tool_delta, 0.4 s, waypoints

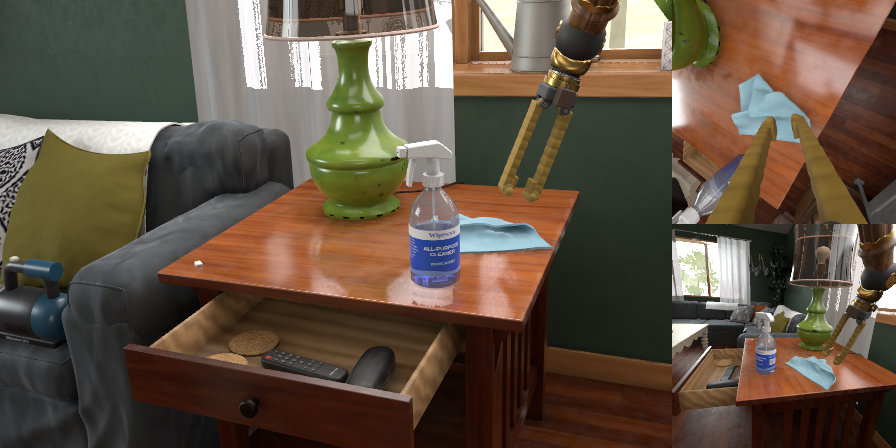R 354 449 1447, -35 94 1, 93 35 9, 30. Camera 1188, -2 33 94, 100 7 0

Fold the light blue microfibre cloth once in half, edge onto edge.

R560430520472493470503
